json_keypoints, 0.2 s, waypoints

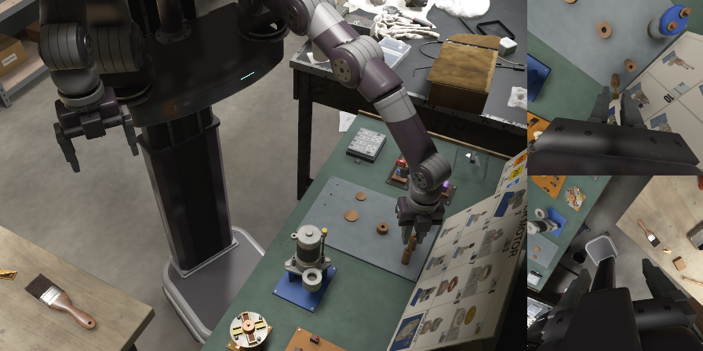R 284 -332 474, 0 0 -100, -26 -97 0, 94. L 599 209 107, 0 0 -100, 59 81 0, 23. Base. Camera 1002 -486 1119, -56 39 -73, 60 80 -4
{"right": {"points": [284.1, -332.0, 594.0, 298.6, -277.2, 473.9, 268.9, -387.2, 474.1]}, "left": {"points": [598.7, 209.0, 226.6, 611.6, 226.3, 106.6, 586.2, 191.9, 106.6]}, "base": [0.0, 0.0, 0.000]}

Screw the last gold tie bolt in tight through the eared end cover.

{"right": {"points": [284.2, -331.9, 593.7, 298.8, -277.0, 473.6, 269.0, -387.1, 473.8]}, "left": {"points": [598.7, 208.8, 226.3, 607.1, 219.9, 106.4, 591.2, 198.3, 106.2]}, "base": [0.0, -0.1, 0.000]}
